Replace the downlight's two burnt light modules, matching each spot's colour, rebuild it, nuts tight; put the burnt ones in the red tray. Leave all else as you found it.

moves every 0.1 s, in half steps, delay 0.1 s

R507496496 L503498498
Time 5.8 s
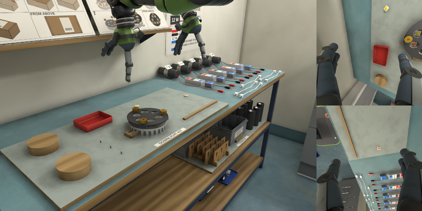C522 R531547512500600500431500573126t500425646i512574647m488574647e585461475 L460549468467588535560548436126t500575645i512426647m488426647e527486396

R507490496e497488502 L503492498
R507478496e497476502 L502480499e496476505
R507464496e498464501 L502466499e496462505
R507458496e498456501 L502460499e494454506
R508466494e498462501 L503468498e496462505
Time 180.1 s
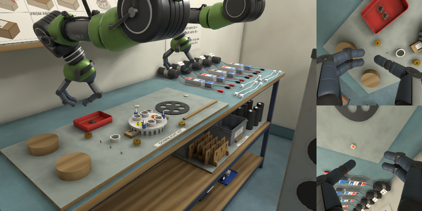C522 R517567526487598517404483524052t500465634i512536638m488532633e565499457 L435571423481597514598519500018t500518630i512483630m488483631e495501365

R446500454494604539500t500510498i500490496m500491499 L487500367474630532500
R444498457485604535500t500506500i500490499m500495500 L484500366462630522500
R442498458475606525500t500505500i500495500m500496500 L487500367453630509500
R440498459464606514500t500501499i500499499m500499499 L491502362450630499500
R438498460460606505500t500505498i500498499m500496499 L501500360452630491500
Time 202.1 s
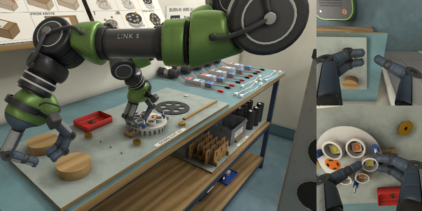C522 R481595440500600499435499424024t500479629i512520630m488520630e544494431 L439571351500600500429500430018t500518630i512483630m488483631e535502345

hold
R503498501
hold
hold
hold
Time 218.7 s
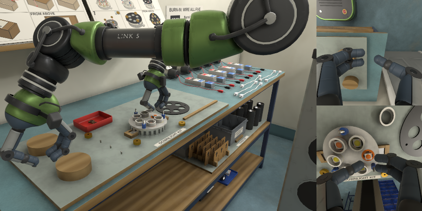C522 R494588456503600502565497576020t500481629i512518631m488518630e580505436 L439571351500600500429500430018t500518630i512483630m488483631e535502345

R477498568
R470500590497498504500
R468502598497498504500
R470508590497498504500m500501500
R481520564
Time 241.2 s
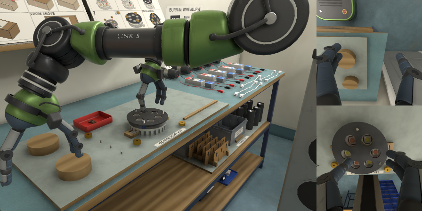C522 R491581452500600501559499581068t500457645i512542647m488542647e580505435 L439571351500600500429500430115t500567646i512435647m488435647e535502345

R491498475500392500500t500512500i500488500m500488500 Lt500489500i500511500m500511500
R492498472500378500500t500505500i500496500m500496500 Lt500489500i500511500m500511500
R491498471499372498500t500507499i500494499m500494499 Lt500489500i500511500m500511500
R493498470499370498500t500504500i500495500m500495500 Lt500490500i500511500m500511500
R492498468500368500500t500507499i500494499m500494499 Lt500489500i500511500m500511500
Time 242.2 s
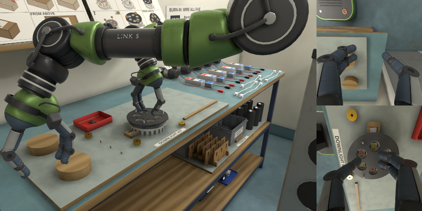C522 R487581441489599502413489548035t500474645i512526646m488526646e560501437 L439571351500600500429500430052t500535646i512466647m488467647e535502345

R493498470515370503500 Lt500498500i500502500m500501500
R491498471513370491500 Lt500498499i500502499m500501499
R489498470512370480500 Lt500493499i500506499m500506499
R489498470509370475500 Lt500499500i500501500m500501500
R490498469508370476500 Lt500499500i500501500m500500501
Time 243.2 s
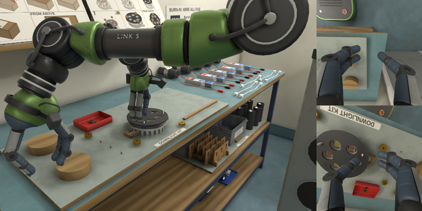C522 R483581428500600498478498403036t500473645i512526646m488526646e560501428 L439571350500600500429500430036t500527645i512473646m488474646e535502345

R494500471500368500500 Lt500501501i500500501
R494500471501368502500
R493498470499368503500
R493498470498370501500
R494502471498372501500
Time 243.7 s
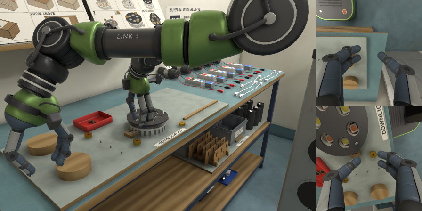C522 R481581422502600499565498424036t500473645i512526646m488526646e572504429 L439571351500600500429500430036t500527646i512474647m488474646e535502345

R493516474498380501500
R495530478497398504500
R494544485497434504500
R499546494
R502536499
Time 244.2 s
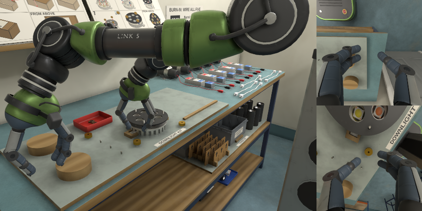C522 R480587418502600501599498486036t500473645i512526646m488526646e577504431 L439571351500600500429500430036t500527646i512474647m488474646e535502345

R504518498498498501500
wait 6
L503498501
hold
hold
hold
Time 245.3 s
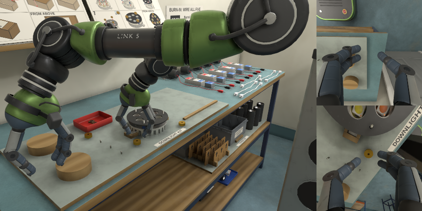C522 R480589418502600500599498487036t500473645i512526646m488526646e576504430 L439571351500600500429500430036t500527646i512474647m488474646e535502345

R500512500
R498524501
R496534502
R498534501t500503500i500497500m500497500
R501532502t500511500i500489500m500489500
R500524500
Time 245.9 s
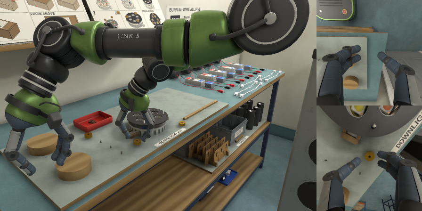C522 R479595418502600500599498487034t500474645i512525646m488525646e573504430 L439571351500600500429500430036t500527646i512474647m488474646e535502344

R500516500i500493500m500493500
Rt500503499
Rt500506497i500495498m500495498
Rt500510496i500491497m500491497
Rt500510496
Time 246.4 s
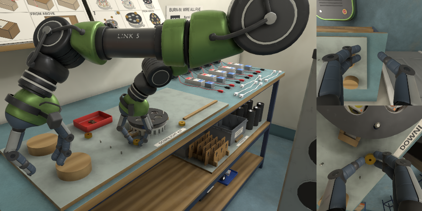C522 R479597418502600500599498487017t500483644i512517646m488517646e572504430 L439571351500600500429500430036t500527646i512474647m488474646e535502344

Ri500491497m500491497
Rt500510496
Rt500510497
R503496501
R503490501
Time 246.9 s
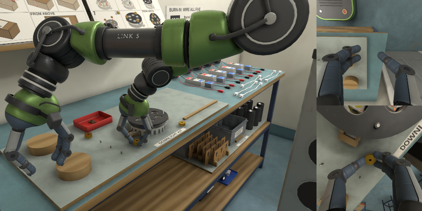C522 R479597418502600500599498487015t500484644i512516646m488516646e572504430 L439571351500600500429500430036t500527646i512474647m488474646e535502344

R503476501
R502458499
R503434501
R504408503
R511404521
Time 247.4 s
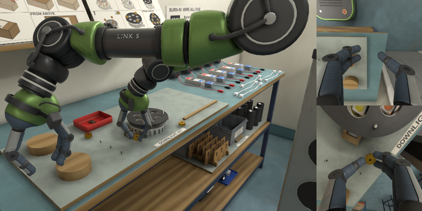C522 R479592418502600500599498487015t500484644i512516646m488516646e575504430 L439571351500600500429500430036t500527646i512474647m488474646e535502344

R521418552500502500500
R529448573500504500500
R527472574500504500500
R522488556500504500500
R512496532
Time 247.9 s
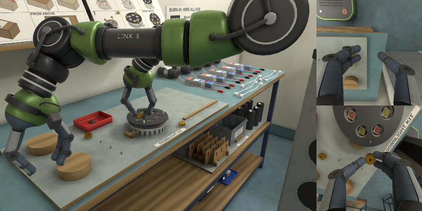C522 R483578427502600499599498485015t500484644i512516646m488516646e584505432 L439571351500600500429500430036t500527646i512474647m488474646e535502344

hold
hold
hold
hold
R503502501
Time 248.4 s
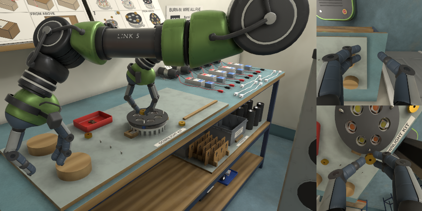C522 R484577431502600500599498484015t500484644i512516646m488516646e585505432 L439571351500600500429500430036t500527646i512474647m488474646e535502344

R504506503
R502510504
R502512504
R502512504
R504512503
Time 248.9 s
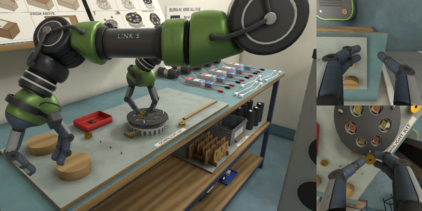C522 R484579432502600500599498484015t500484644i512516646m488516646e585505432 L439571351500600500429500430036t500527646i512474647m488474646e535502344

R504512503
R504512503
R502512504
R502512504
R502512504
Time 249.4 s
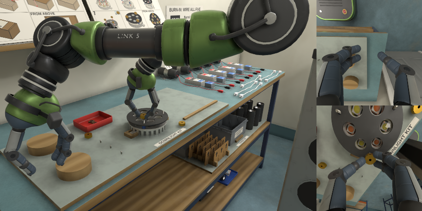C522 R484582433502600500599498484015t500484644i512516646m488516646e584505432 L439571351500600500429500430036t500527646i512474647m488474646e535502344

R503512501
R503512501
R502512499
R502512499
R504512498
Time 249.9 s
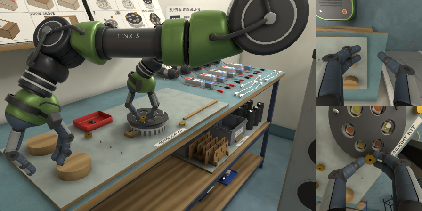C522 R484584433502600500599498484015t500484644i512516646m488516646e584505432 L439571351500600500429500430036t500527646i512474647m488474646e535502344

R504512500
R502512499
R502498499
hold
hold
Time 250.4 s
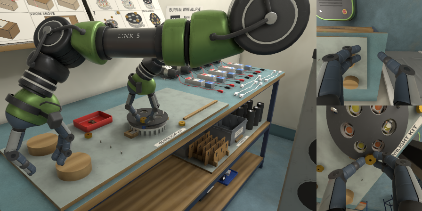C522 R484585433502600500599498484015t500484644i512516646m488515646e583505432 L440571351500600500429500430036t500527646i512474647m488474646e535502344

hold
hold
hold
R504498500500534500500
R503500501500568500500
R504500503501600502500
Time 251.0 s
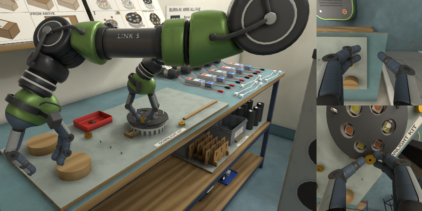C522 R484585433502600500598498481015t500484645i512516646m488515646e583505432 L439571351500600500429500430036t500527646i512474647m488474646e535502344

R504500503501622502500
R505500502501640502500
R505500502503654501500
R505500502503660501500
R504500500502660499500
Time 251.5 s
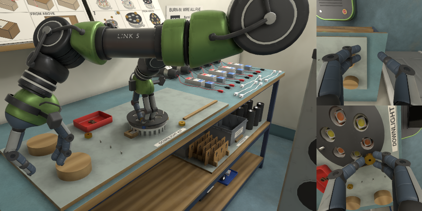C522 R484586433500600497552498415015t500483645i512516646m488515646e575504431 L439571351500600500429500430036t500527646i512474647m488474646e535502344

R506498499502660499500
R506498499499658498500
R506498499499660498500
R505500497499660498500
R505500497499660498500
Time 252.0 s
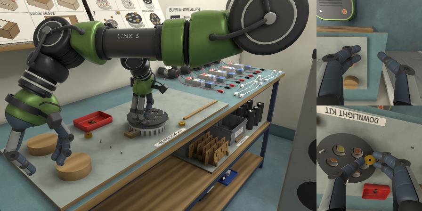C522 R485586434497600498447497415015t500483645i512516646m488515646e558500429 L439571351500600500429500430036t500527646i512474647m488474646e535502344

R504498495499658498500
R504498495497658499500
R503498496496658497500
R503500496496658500500
R502500495496658500500
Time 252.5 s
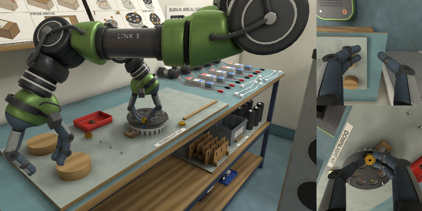C522 R485586433497600502401497510015t500483645i512516646m488515646e550497433 L439571351500600500429500430036t500527646i512474647m488474646e535502344

R500500496498658501500
R500500496498658501500
R498500496496660502500
R499500498497660504500
R499498498497660504500
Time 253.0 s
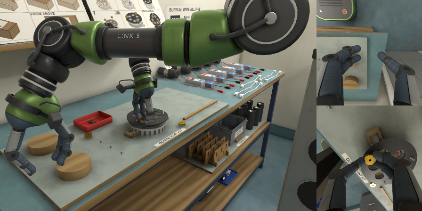C522 R485586433500600504465497594015t500483645i512516646m488515646e560501436 L440571351500600500429500430036t500527646i512474647m488474646e535502344

R499498498499658503500
R500500500499656503500
R500500500500648504500
R500500500500638504500t500510496m500493498
R500498500500606504500t500505498i500496499m500497499
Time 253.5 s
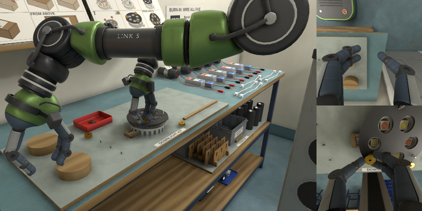C522 R484586433503600502568496574015t500483645i512516646m488515646e577504434 L439571351500600500429500430036t500527646i512474647m488474646e535502344

R500496500500564504500t500499500i500501500m500501500
R502496499502502504500t500498500i500501500m500502500
R502498499501444502500t500497500i500502500m500502500
R504498498503400501500
R504498498500372500500m500501500
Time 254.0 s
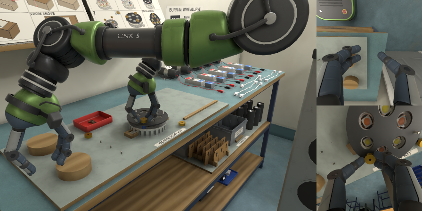C522 R484585433502600501589498545020t500481645i512518646m488517646e582505433 L439571351500600500429500430036t500527646i512474647m488474646e535502344

R504498498500360500500
R502498499497354499500
R502498499497352499500t500499500i500501500m500502500
R504498498499352498500
R504498500499352498500i500501500
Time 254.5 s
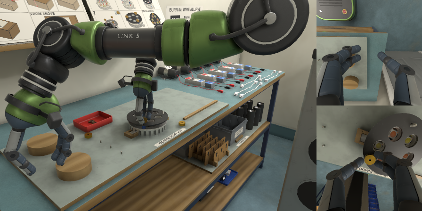C522 R485586433500600503516497599022t500480645i512519646m488518646e569503435 L439571351500600500429500430036t500527646i512474647m488474646e535502344

R504498500501352497500i500501500m500501500
R505498502500352496500t500499500i500501500
R505498502502352495500t500499501m500501500
R505498502503352496500
R504496503503352496500
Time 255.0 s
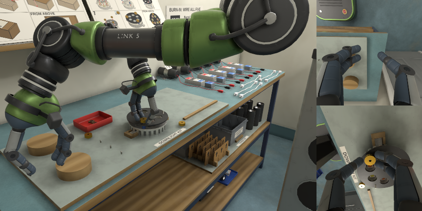C522 R485586433497600501417497555025t500478645i512520646m488520646e551498435 L439571351500600500429500430036t500527646i512474647m488474646e535502344

R504498503503352496500
R502496504503352496500
R504498503504352498500
R504498503502352499500
R503498501502352499500
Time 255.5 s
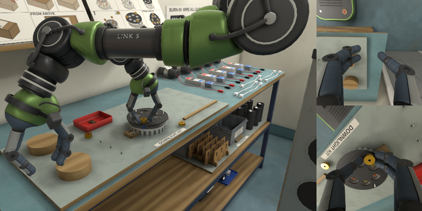C522 R485585433498600499406498466026t500478646i512520646m488521646e550497431 L439571351500600500429500430036t500527646i512474647m488474646e535502344

R501498502502352499500
R501498502502352499500
R501500502503352501500
R501498502503352501500
R502498499503352501500
